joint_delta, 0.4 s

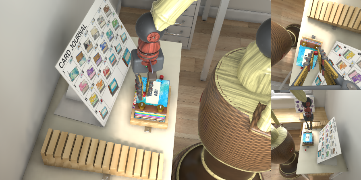R joints -35 -5 35 114 -1 35 90, 364 231 949, 1 -1 -100, 81 59 0, 14. Torso joints 217. Camera 99 953 1876, 24 -59 -77, -90 -43 5

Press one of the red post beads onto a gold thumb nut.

R492505503496514494485486
